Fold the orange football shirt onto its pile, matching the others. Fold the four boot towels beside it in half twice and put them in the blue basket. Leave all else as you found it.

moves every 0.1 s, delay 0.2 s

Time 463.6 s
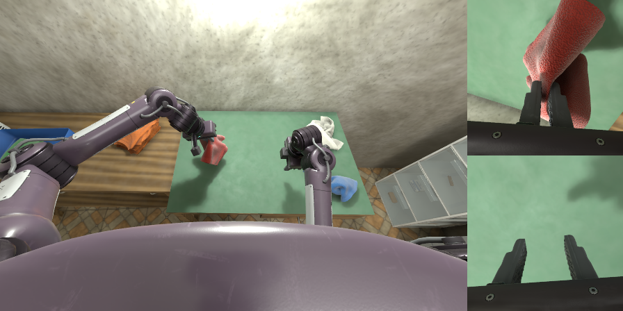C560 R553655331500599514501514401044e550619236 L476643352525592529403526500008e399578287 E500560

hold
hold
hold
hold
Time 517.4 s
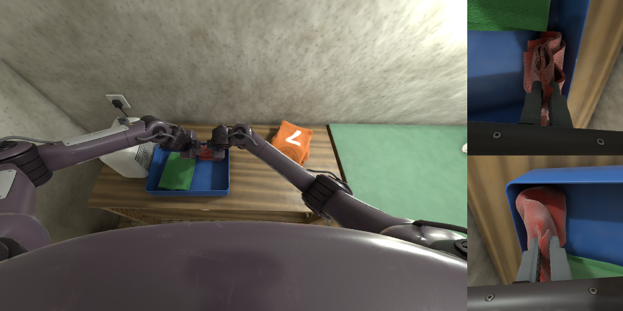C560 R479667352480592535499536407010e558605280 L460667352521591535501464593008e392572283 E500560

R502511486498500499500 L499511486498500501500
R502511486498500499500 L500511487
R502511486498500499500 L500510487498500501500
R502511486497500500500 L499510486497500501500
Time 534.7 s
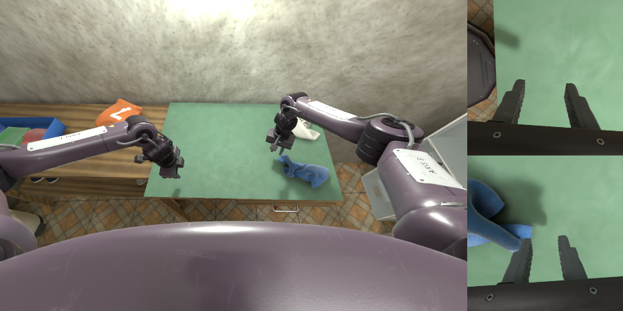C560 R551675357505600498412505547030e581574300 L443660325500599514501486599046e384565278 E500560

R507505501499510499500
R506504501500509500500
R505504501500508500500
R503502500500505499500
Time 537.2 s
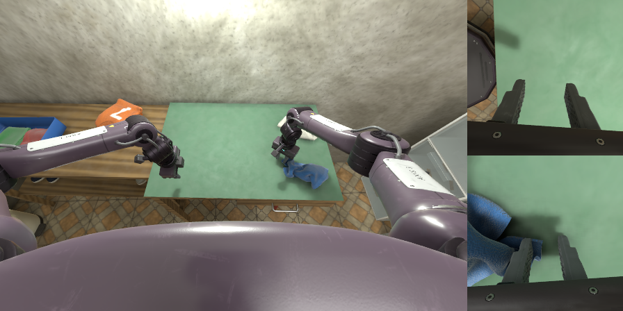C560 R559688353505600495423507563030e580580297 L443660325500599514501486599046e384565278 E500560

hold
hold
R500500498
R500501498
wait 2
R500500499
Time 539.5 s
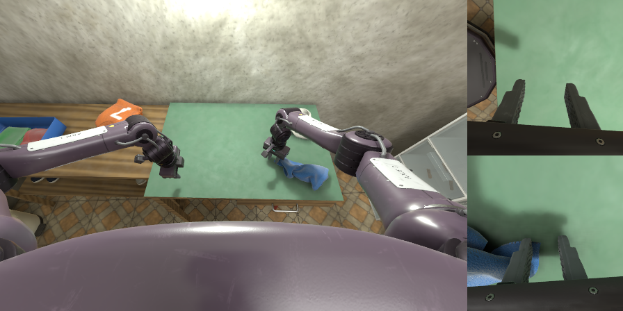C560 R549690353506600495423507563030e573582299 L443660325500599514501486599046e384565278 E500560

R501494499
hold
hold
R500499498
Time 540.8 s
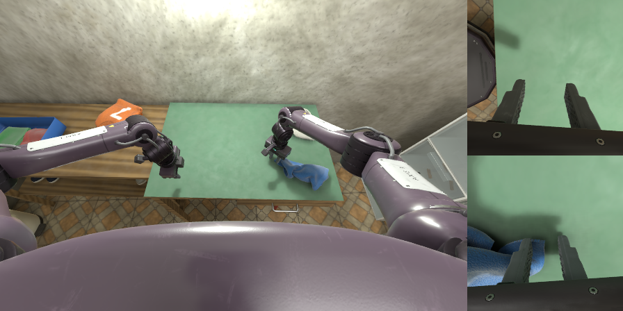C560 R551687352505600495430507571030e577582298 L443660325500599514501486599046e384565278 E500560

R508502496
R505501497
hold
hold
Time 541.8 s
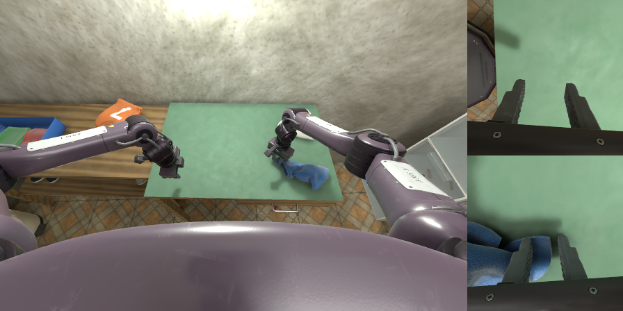C560 R553689352505600495431507572030e578582297 L443660325500599514501486599046e384565278 E500560

hold
hold
R501501498500500500494
R501501497
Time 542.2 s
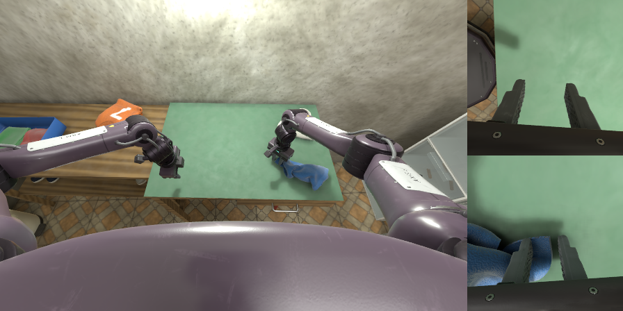C560 R553690352505600495431507572030e578583297 L443660325500599514501486599046e384565278 E500560

R502501496500500501488
R503501496
R503501495500500500482
R502501497
R503502496500500500495
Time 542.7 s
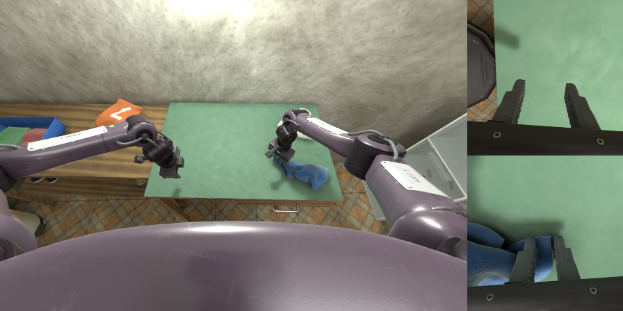C560 R554689351505600496430507572012e579583297 L443660325500599514501486599046e384565278 E500560

R504502495
R503502496500500500495
R504502495
R504502495
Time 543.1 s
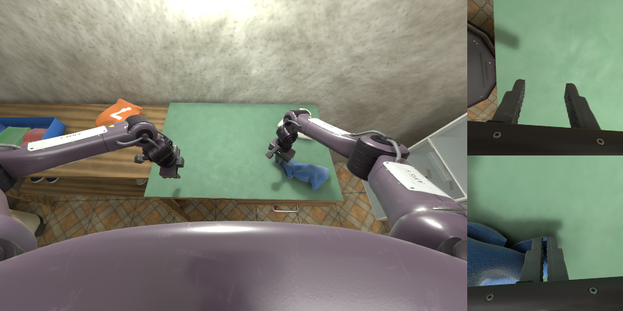C560 R555689350505600496430507572003e581583296 L443660325500599514501486599046e384565278 E500560

hold
hold
hold
hold
hold
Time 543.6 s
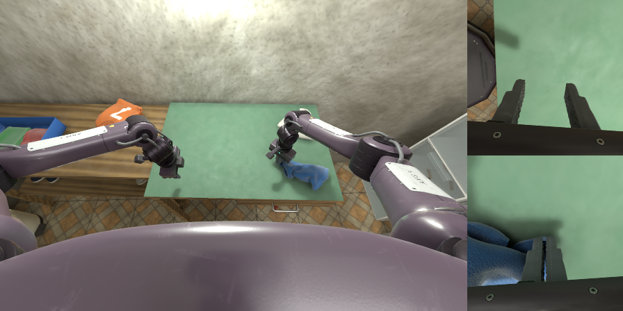C560 R555689350505600496430506572003e581583295 L443660325500599514501486599046e385565278 E500560

R501495497501498501500
R502490495502495501500
R502487496503494501500
R500484497504494502500
R499482498505493502500
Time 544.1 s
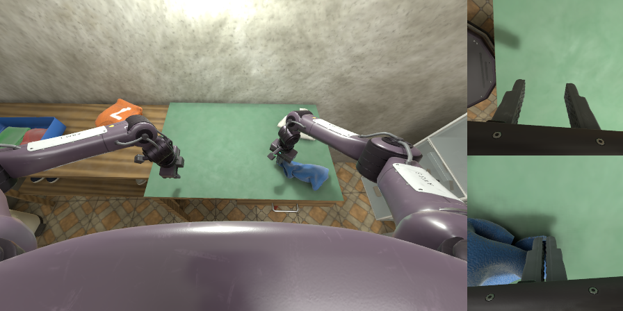C560 R555686349504600499426504567003e587581293 L443660325500599514501486599046e384565278 E500560

R499482498505492501500
R499482498504492501500
R499481498504492501500
R499481498505491500500
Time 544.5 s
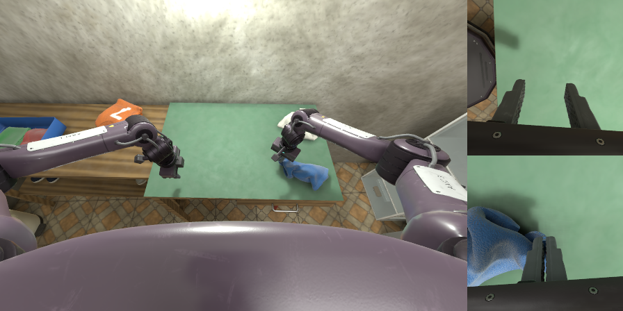C560 R555678348502600506419498559003e595578290 L443660325500599514501486599046e384565278 E500560

R499482498506491500500
R499482498505490500500
R499482499505490499500
R499482500506490498500e508489499
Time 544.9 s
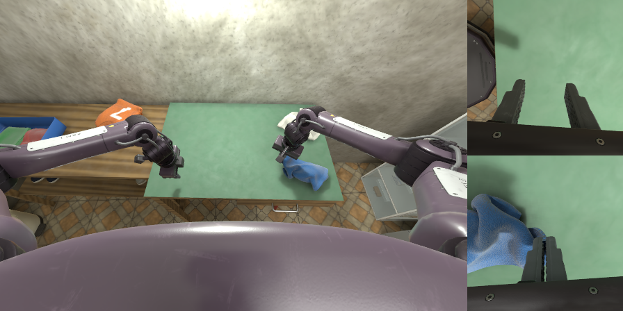C560 R554669348500599515411493545003e602575287 L443660325500599514501486599046e384565278 E500560

R499483500506489498500
R498483500506489498500
R498483499505489497500
R499483500505488497500
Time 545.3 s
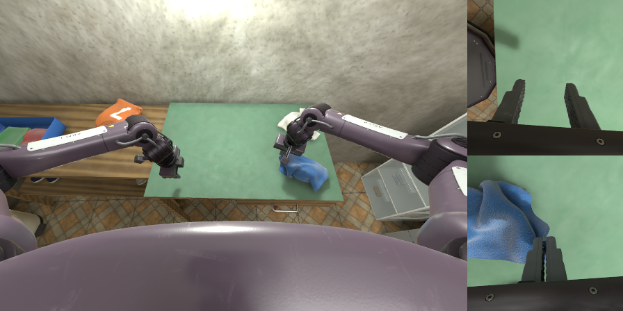C560 R554663348500597523405493531003e606570285 L443660325500599514501486599046e384565278 E500560

R499483501506488497500
R499483501506488496500
R499484501506488496500
R499484501506488496500
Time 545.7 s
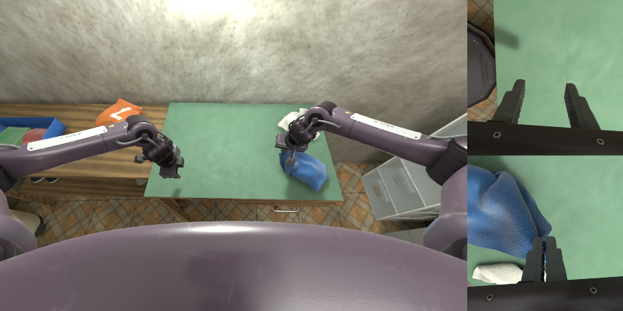C560 R553655349501595531401496513003e610567283 L443660325500599514501486599046e384565278 E500560

R498483501507488495500
R498483501507488495500
R498483501506487494500
R498482502506488494500
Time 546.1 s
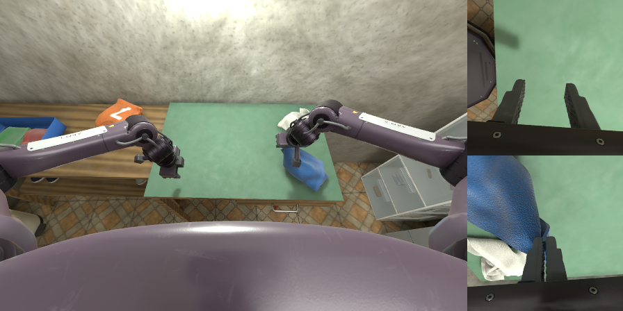C560 R552648350500591540400503495003e613564281 L443660325500599514501486599046e384565278 E500560

R498481502506488494500
R498480502506488493500
R497479502506488493500e502490501
R496478502506488493500
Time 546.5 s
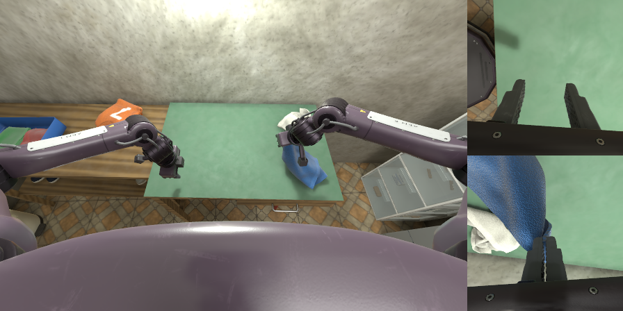C560 R551639351501587550404515475003e614561280 L443660325500599514501486599046e384565278 E500560

R496477502506488493500
R496477502507488492500
R495476502507488491500
R493475503506488491500
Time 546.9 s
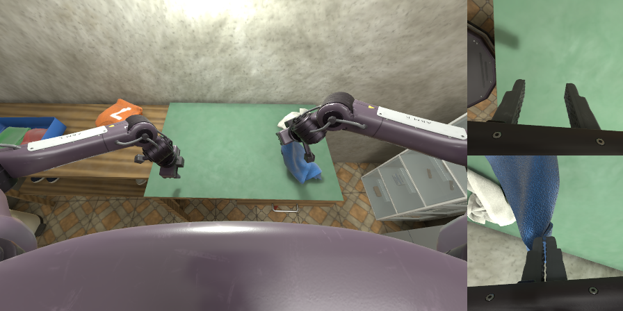C560 R550631352501582557411527462003e616557279 L443660325500599514501486599046e384565278 E500560

R493474503506488491500
R492474503506489491500
R492473503506489491500
R491473503506489490500e494488509
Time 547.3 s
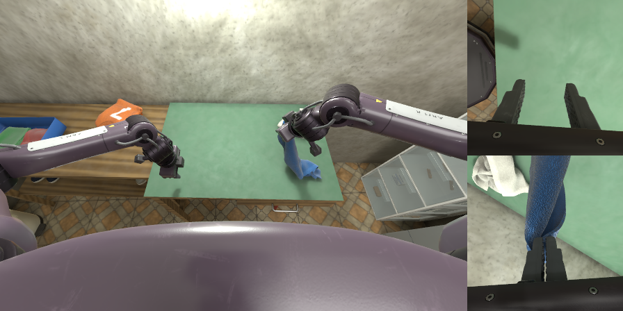C560 R546618354501576565426544449003e616554280 L443660325500599514501486599046e384565278 E500560

R491473503506490490500
R491473504505491490500
R490474504505491491500
R491474503505491491500
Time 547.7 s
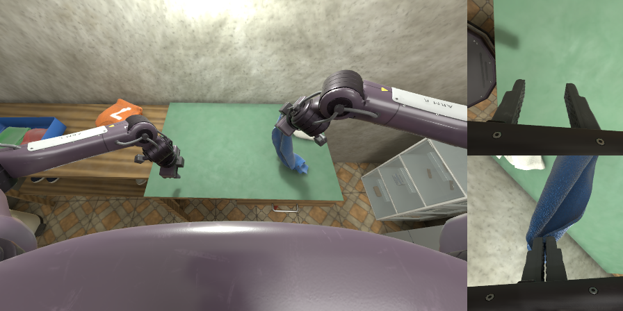C560 R542606356501570571442558443003e613549284 L443660325500599514501486599046e384565278 E500560

R491474503506492491500
R492475503505493491500
R491476503505493492500
R491476503505494492500e491484509
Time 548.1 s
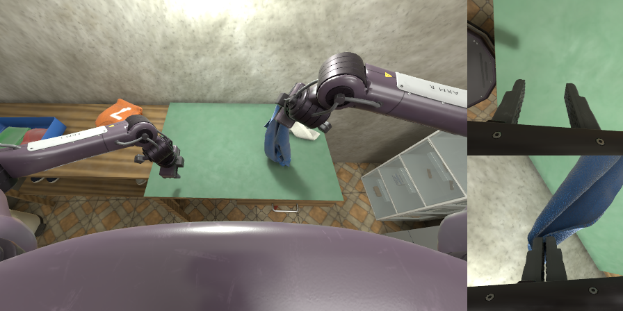C560 R538596358501564577457570442003e610546288 L443660325500599514501486599046e384565278 E500560

R492476502505494492500e491476509
R492476503504494493500e492477506
R492477502504495493500e491478505
R492477503504495493500e490476505
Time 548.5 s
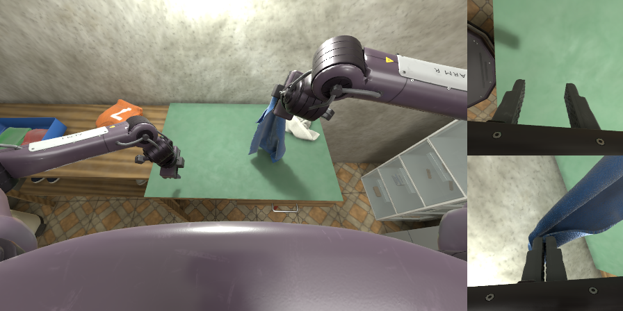C560 R535587360501560580469577443003e607537291 L443660325500599514501486599046e384565278 E500560

R492479502504495493500e489476504
R492479502504496494500e489476503
R493479502503496494500e490477501
R493480503503497494500e490479501
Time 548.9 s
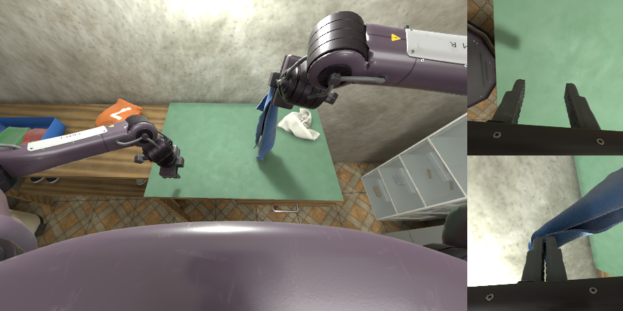C560 R531577361501555584481582446003e603526292 L443660325500599514501486599046e384565278 E500560

R493481502503497495500e489478499
R493482502503497495500e490476497
R494483502503497495500e490478497
R494484502503497495500e490480497
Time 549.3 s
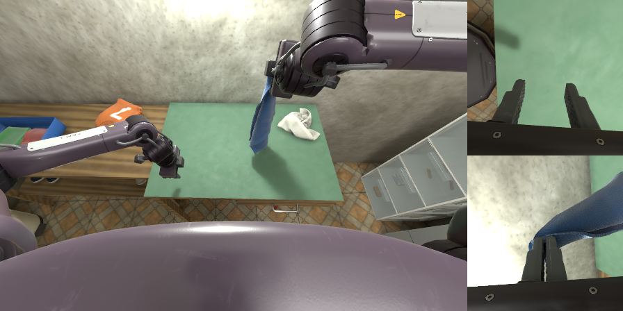C560 R528569363501551586490586449003e598515291 L443660325500599514501486599046e384565278 E500560

R494484501503498496500e490481496
R495485501503498497500e492487497
R496487501502498497500
R498492500
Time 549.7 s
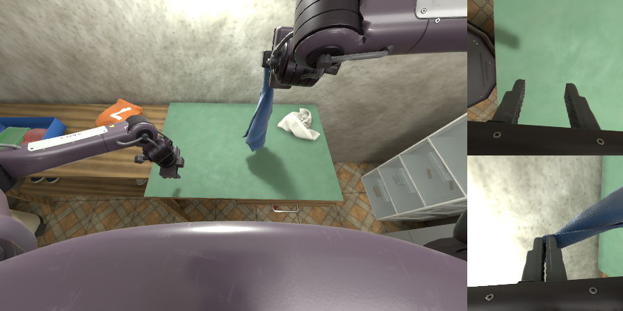C560 R525563365501547588498588453003e594507290 L443660325500599514501486599046e384565278 E500560

hold
hold
hold
hold
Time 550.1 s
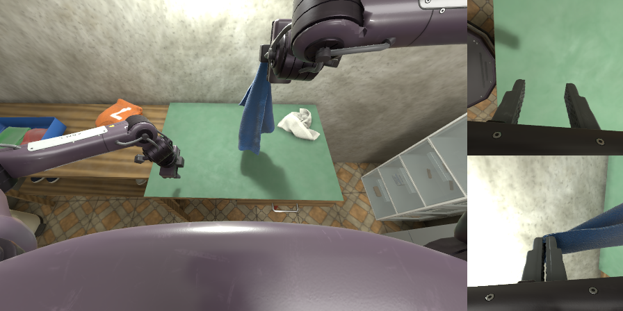C560 R525561365501547588499588453003e594507290 L443660325500599514501486599046e384565278 E500560

hold
hold
hold
hold
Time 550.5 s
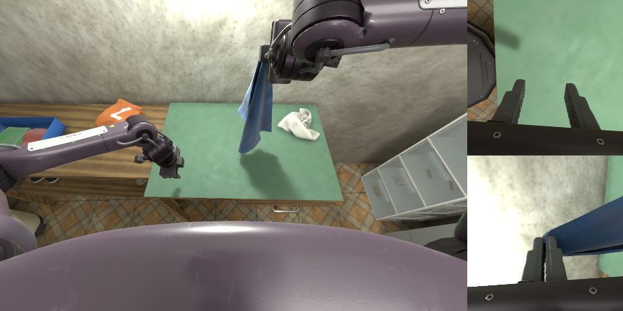C560 R525561365501547588499588453003e594507290 L443660325500599514501486599046e384565278 E500560

hold
hold
hold
hold
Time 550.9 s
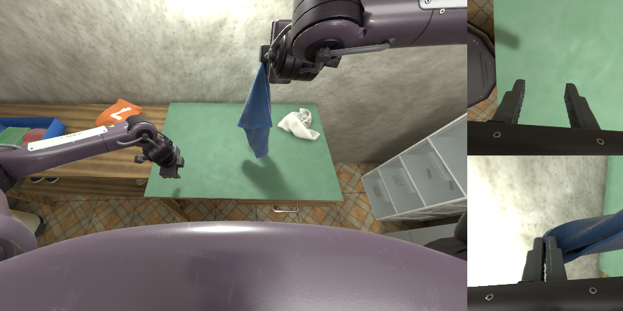C560 R525561365501547588499588453003e594507290 L443660325500599514501486599046e384565278 E500560

hold
hold
hold
hold
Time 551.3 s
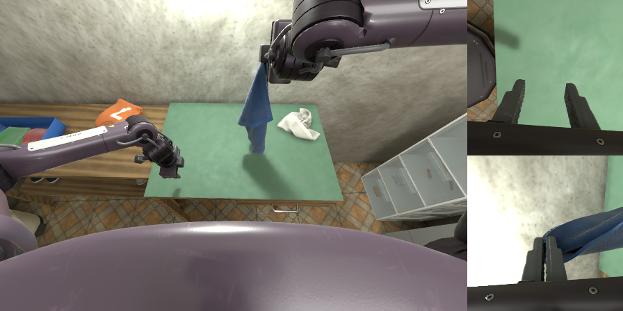C560 R525561365501547588499588453003e594507290 L443660325500599514501486599046e384565278 E500560

hold
hold
hold
hold
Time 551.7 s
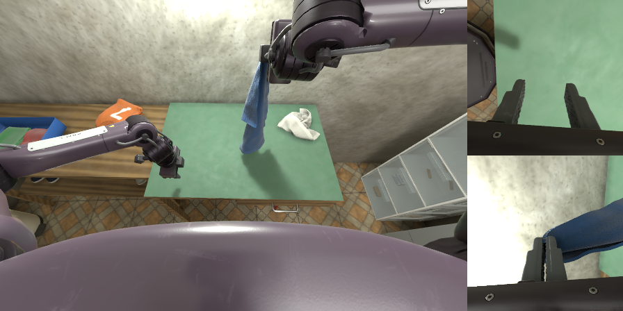C560 R525561365501547588499588453003e594507290 L443660325500599514501486599046e384565278 E500560

hold
hold
hold
hold
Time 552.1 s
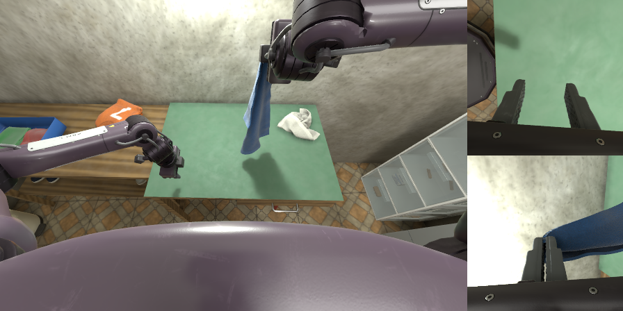C560 R525561365501547588499588453003e594507290 L443660325500599514501486599046e384565278 E500560

hold
hold
hold
hold
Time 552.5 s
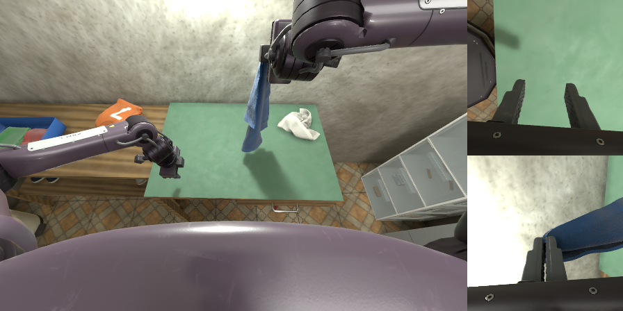C560 R525561365501547588499588453003e594507290 L443660325500599514501486599046e384565278 E500560

hold
hold
hold
hold
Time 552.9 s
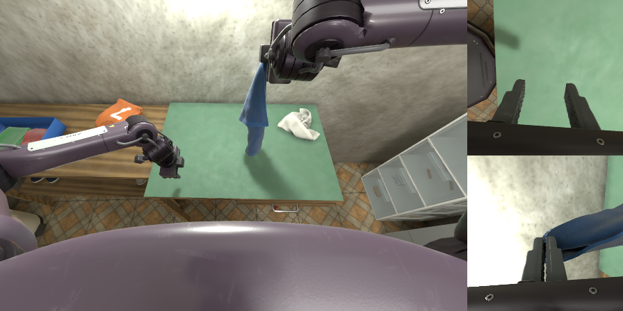C560 R525561365501547588499588453003e594507290 L443660325500599514501486599046e384565278 E500560

hold
hold
hold
hold
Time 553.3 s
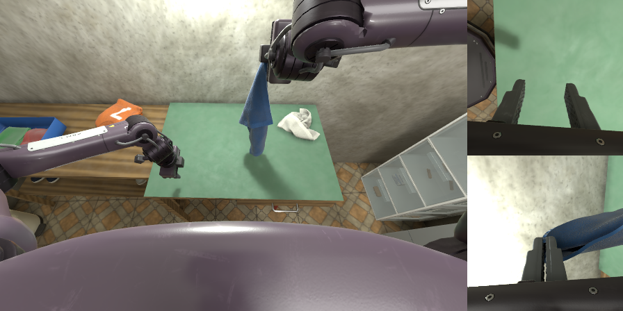C560 R525561365501547588499588453003e594507290 L443660325500599514501486599046e384565278 E500560

hold
hold
hold
hold
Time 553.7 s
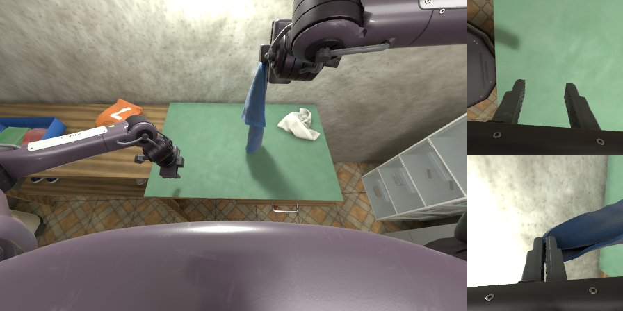C560 R525561365501547588499588453003e594507290 L443660325500599514501486599046e384565278 E500560

hold
hold
hold
hold
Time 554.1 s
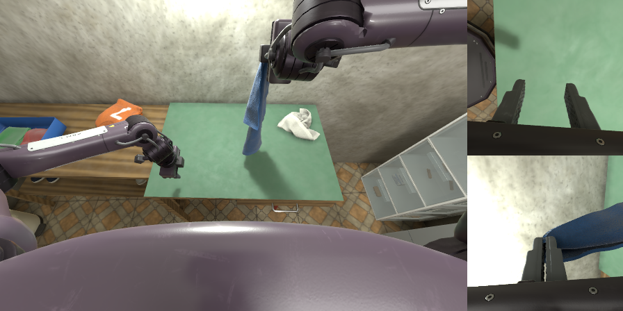C560 R525561365501547588499588453003e594507290 L443660325500599514501486599046e384565278 E500560

hold
hold
hold
hold
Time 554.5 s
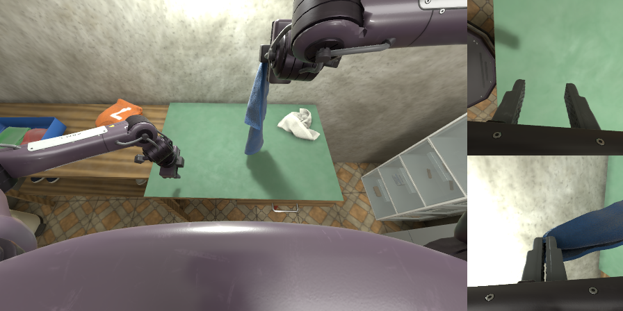C560 R525561365501547588499588453003e594507290 L443660325500599514501486599046e384565278 E500560

hold
hold
hold
hold
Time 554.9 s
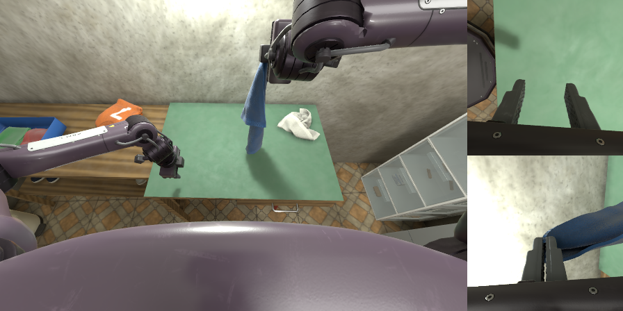C560 R525561365501547588499588453003e594507290 L443660325500599514501486599046e384565278 E500560

hold
hold
hold
hold
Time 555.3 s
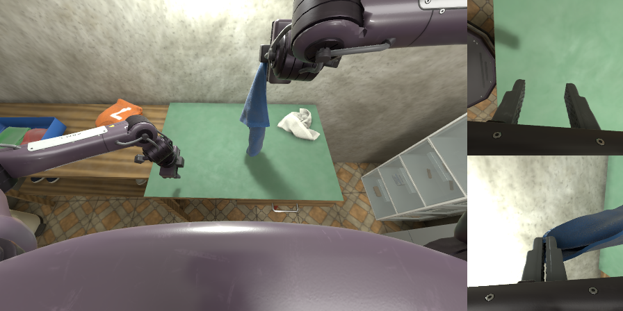C560 R525561365501547588499588453003e594507290 L443660325500599514501486599046e384565278 E500560

hold
hold
hold
hold
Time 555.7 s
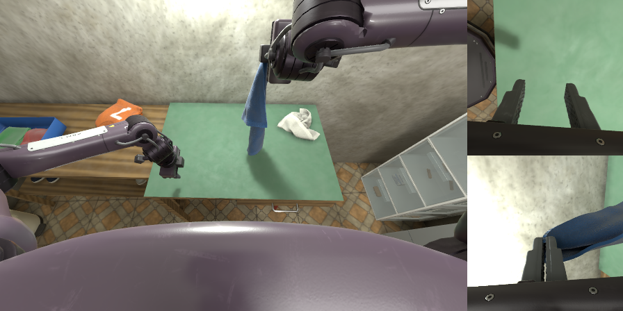C560 R525561365501547588499588453003e594507290 L443660325500599514501486599046e384565278 E500560

hold
hold
hold
hold
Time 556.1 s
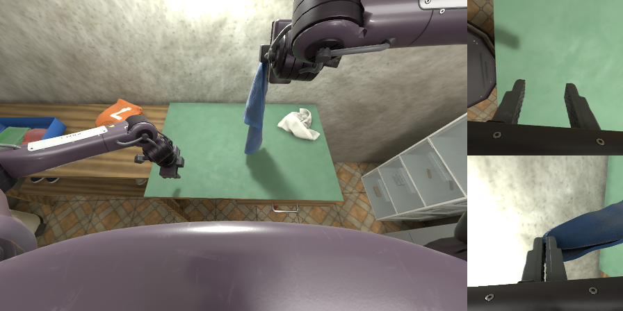C560 R525561365501547588499588453003e594507290 L443660325500599514501486599046e384565278 E500560

hold
hold
hold
hold
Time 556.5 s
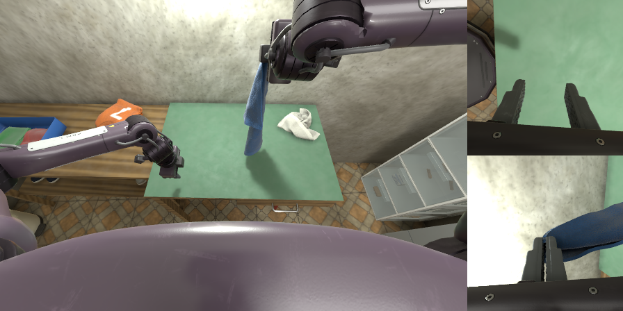C560 R525561365501547588499588453003e594507290 L443660325500599514501486599046e384565278 E500560

hold
hold
hold
hold
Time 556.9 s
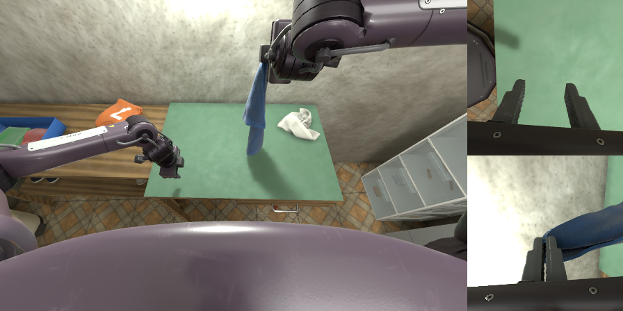C560 R525561365501547588499588453003e594507290 L443660325500599514501486599046e384565278 E500560

hold
hold
hold
hold
